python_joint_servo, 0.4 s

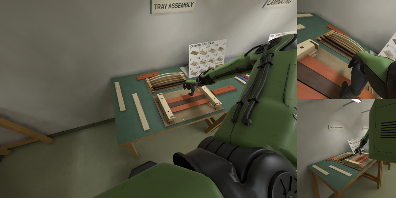R joints -58 118 82 9 126, 482 -504 89, -10 10 -99, 99 -9 -10, 30, tips 16 16 107, 16 78 107, 6 44 74, -10 40 66. Torso joints 768. Base. Head -23 52. Camera 120 -30 657, 57 -24 -78, -39 -92 0
arm.servo_j([-1.011, 2.063, 1.439, 0.160, 2.195])
arm.gripper.move(0.030)
arm.move_thumb(0.016, 0.016, 0.107)
arm.move_index(0.016, 0.078, 0.107)
arm.move_middle(0.006, 0.044, 0.074)
arm.move_ring(-0.010, 0.040, 0.066)
torso.move(0.768)
base.move(0.000, 0.000, 0.000)
head.move(-0.399, 0.899)

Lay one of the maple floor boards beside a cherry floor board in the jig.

arm.servo_j([-1.010, 2.065, 1.441, 0.157, 2.196])
arm.move_thumb(0.015, 0.016, 0.107)
arm.move_ring(-0.010, 0.040, 0.065)
base.move(-0.003, 0.000, 0.040)
